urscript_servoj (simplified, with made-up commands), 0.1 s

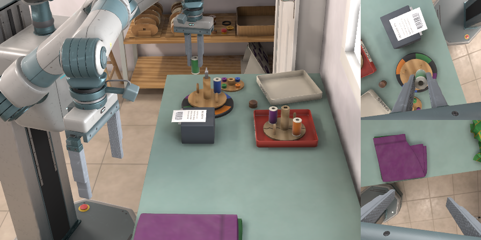R joints 130 -11 99 88 50 91 105, 514 -506 366, 0 0 -100, 0 -100 0, 128. L joints 123 68 -103 133 -69 95 -22, 407 337 199, 0 0 -100, -100 -6 0, 27. Torso joints 568. Base. Camera 1014 -1248 1031, -33 78 -53, 93 36 -5
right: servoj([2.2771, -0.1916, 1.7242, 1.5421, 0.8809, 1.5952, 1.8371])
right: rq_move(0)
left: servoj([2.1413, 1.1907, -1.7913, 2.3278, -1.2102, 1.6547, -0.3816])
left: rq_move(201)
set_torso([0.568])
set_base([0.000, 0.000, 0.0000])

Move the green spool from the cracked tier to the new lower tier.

left: servoj([2.0392, 1.2125, -1.8296, 2.3743, -1.3331, 1.5803, -0.3684])
left: rq_move(255)
set_base([0.000, 0.000, -0.0005])
